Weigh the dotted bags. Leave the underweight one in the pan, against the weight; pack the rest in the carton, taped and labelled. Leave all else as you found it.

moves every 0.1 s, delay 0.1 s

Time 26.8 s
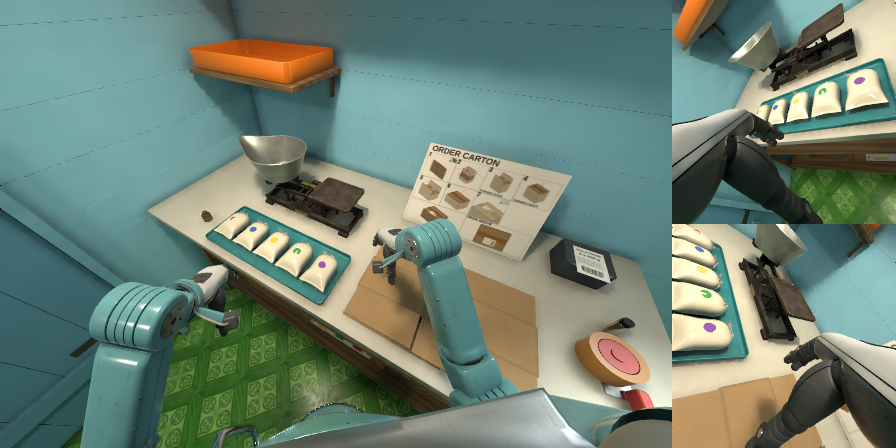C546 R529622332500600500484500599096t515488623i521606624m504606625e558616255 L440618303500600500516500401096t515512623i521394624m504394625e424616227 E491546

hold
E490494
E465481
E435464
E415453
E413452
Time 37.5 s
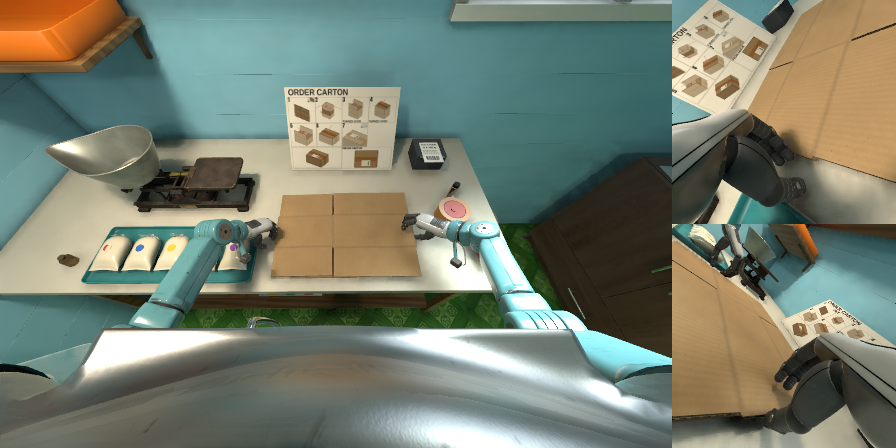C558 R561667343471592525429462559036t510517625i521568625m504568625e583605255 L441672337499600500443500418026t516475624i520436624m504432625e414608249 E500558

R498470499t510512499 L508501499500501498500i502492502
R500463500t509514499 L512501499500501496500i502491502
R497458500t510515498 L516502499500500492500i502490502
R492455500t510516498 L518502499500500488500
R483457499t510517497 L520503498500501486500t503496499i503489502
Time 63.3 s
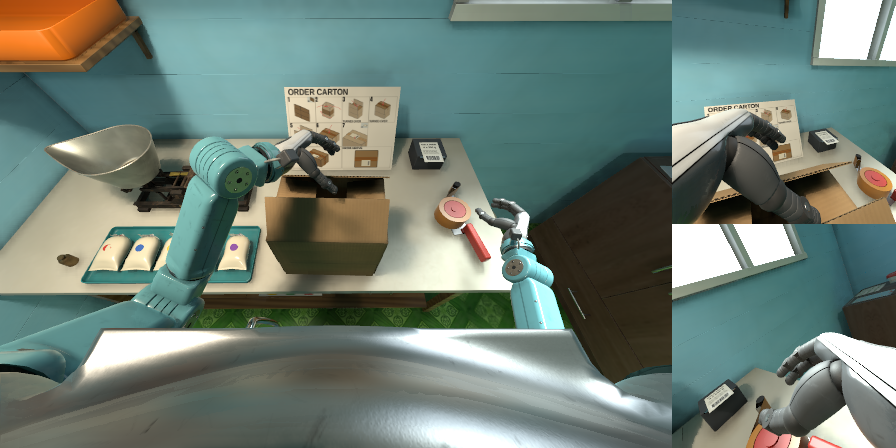C558 R611637342465534588592493539046t515516624i521577625m504577625e581609224 L496588337571570507498512401091t515506624i521401626m504401626e425604266 E500558

R507540468504510506500
R504538482502506503500
R501535496501503501500
R500525503
R499511503
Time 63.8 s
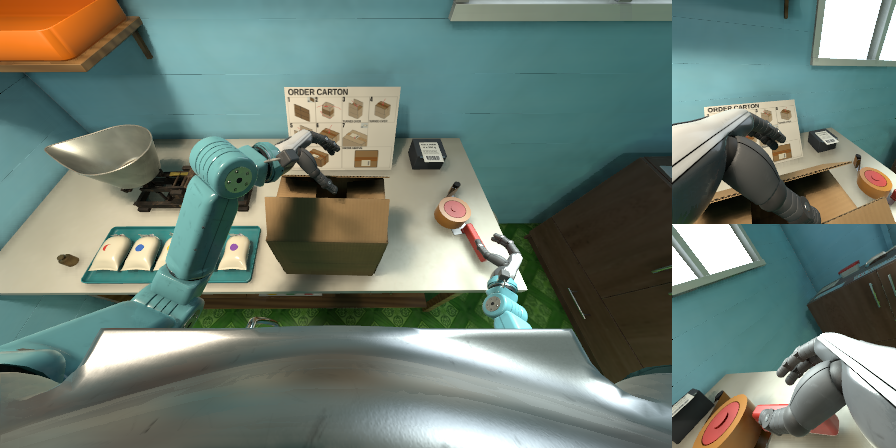C558 R615657328477524594597500523046t515516624i521577625m504577625e582608222 L496588337571570507498513401091t515506624i521401626m504401626e424604266 E500558

R499503501
hold
hold
R499508504
R498517508t500503500i500497500m500497500
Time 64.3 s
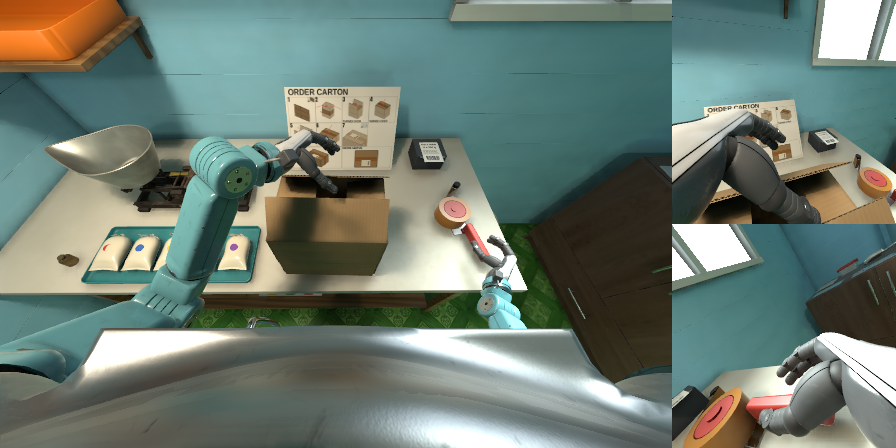C558 R615660329478524594597500523046t515516624i521577625m504577625e582609224 L496588337571570507498513401091t515506624i521401626m504401626e424604266 E500558

R498517511t500504500i500498500m500499500
R498514512t500510499i500494499m500497499
R498508513t500501500i500499500m500499500
R498503513t500505499i500495499m500497499
R498501508t500497501i500501501m500499501
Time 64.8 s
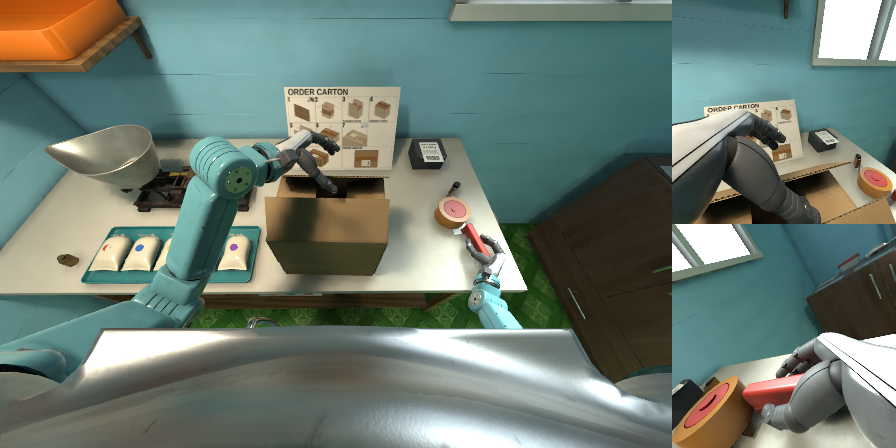C558 R614667334478524594597500523036t515523624i521573625m504575625e583609236 L496588337571570507498513401091t515506624i521401626m504401626e424604266 E500558

hold
R500500501
Rt500502500i500496500m500497500
Rt500505500i500493500m500494500
Rt500505500i500493500
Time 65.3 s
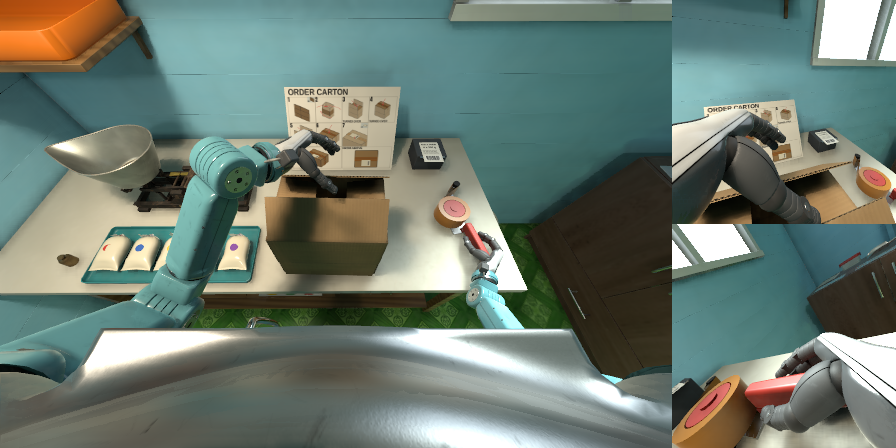C558 R614668336478525594597500523035t515521624i521571626m504572626e582609239 L496588337571570507498513401091t515506624i521401626m504401626e424604266 E500558

Rt500505500i500493500m500494500
Rt500504500i500493499m500494499
Rt500504500i500493500m500494500
Rt500504500i500498500m500495500
Rt499500500m500495500
